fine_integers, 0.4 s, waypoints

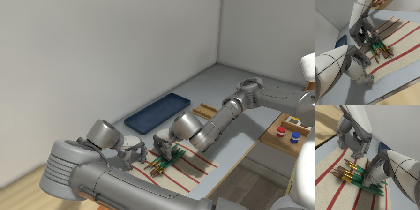R 591 -98 23, 0 -1 -100, 99 -16 0, 0, tips 18 41 122, 19 61 124, 7 48 69, -11 45 62. L 655 -8 16, 0 0 -100, 7 100 0, 33, tips 15 -26 134, 26 -75 135, 8 -75 135, -11 -43 71. Base. Camera 91 482 747, 56 -63 -54, -76 -64 -5
59067,-9804,2262,23860,20363,-56,0,1803,4077,12244,1899,6056,12379,691,4790,6932,-1069,4539,6223,65516,-783,1599,-1057,-31381,30,3259,1460,-2644,13411,2592,-7511,13540,757,-7534,13521,-1114,-4334,7143,0,0,0

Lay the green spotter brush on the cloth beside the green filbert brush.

59025,-9824,1590,23862,20401,36,4,1800,4603,12032,1971,5641,12109,689,4782,6983,-1065,4455,6288,65465,-848,1504,-1093,-31403,-102,3233,1424,-2661,13457,2559,-7499,13567,670,-7477,13549,-1114,-4333,7153,8,29,4
